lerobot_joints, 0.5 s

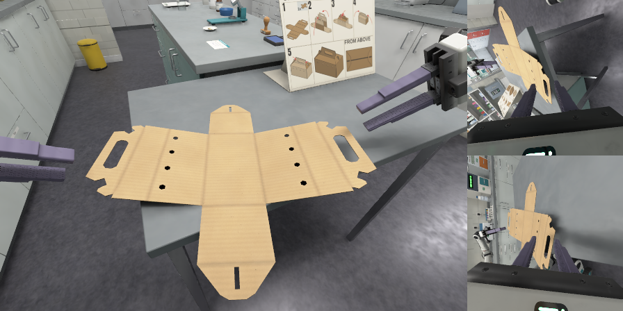R joints 113 67 -111 70 -30 87 5, 495 -326 96, 6 78 -62, -3 -62 -79, 48. L joints 137 96 -124 119 126 -62 30, 415 265 83, 37 -70 -62, 2 67 -75, 48. Torso joints 213. Base. Head -5 44. Camera 152 -7 336, 72 -6 -69, -9 -100 0
{"right_j1.pos": 113.2, "right_j2.pos": 66.8, "right_j3.pos": -111.1, "right_j4.pos": 70.1, "right_j5.pos": -30.2, "right_j6.pos": 87.3, "right_j7.pos": 5.3, "right_grip.pos": 37, "left_j1.pos": 137.4, "left_j2.pos": 95.6, "left_j3.pos": -123.7, "left_j4.pos": 119.1, "left_j5.pos": 125.5, "left_j6.pos": -62.5, "left_j7.pos": 29.5, "left_grip.pos": 38, "t1.pos": 212.8, "forward.pos": 0.0, "left.pos": 0.0, "turn_left.pos": 0.0, "pan.pos": -5.1, "tilt.pos": 44.0}

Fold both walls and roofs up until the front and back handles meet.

{"right_j1.pos": 109.7, "right_j2.pos": 66.7, "right_j3.pos": -111.2, "right_j4.pos": 68.6, "right_j5.pos": -29.0, "right_j6.pos": 87.1, "right_j7.pos": 1.7, "right_grip.pos": 37, "left_j1.pos": 135.5, "left_j2.pos": 98.7, "left_j3.pos": -125.8, "left_j4.pos": 119.4, "left_j5.pos": 128.4, "left_j6.pos": -58.4, "left_j7.pos": 24.7, "left_grip.pos": 38, "t1.pos": 212.8, "forward.pos": 0.1, "left.pos": 0.0, "turn_left.pos": 0.0, "pan.pos": -5.3, "tilt.pos": 43.9}
